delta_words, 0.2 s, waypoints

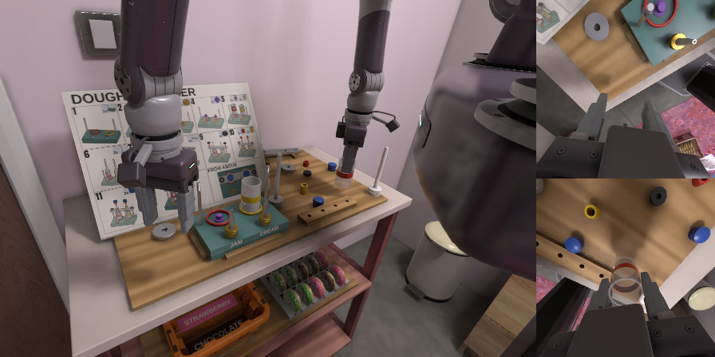R 244 328 696, 0 100 1, 24 -1 97, 46. L -145 292 365, 0 100 1, 98 0 -20, 54. Base. Camera 438, 3 49 87, 100 -7 0

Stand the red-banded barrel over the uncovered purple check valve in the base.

R left 37 up 16 near 35 tipaway 0 close 4 L left 23 down 15 near 32 tipaway 0 B501500500
